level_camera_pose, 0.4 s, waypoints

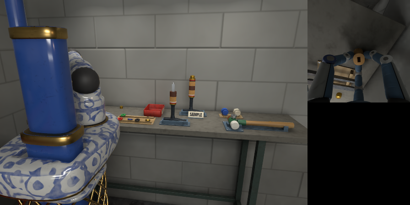R -608 405 1357, 0 100 1, 35 -1 94, 27, tips 0 -21 146, 19 11 146, -19 10 146. Base. Camera 431, 0 28 96, 100 1 0
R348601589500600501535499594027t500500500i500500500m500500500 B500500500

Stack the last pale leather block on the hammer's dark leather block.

R348597588500600501535499594012t500509496i489493495m510495496
